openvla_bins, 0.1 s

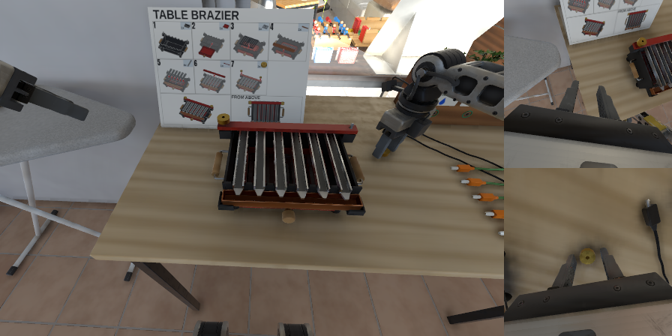R 347 -48 559, 0 66 75, 89 -35 30, 45. L -295 -97 348, 30 17 94, 86 39 -34, 34. Base. Head 1 49. Camera 408, 0 -66 -75

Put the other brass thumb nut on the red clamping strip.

128 129 129 128 128 128 105 128 128 128 128 128 128 80 128 128 128 128 128
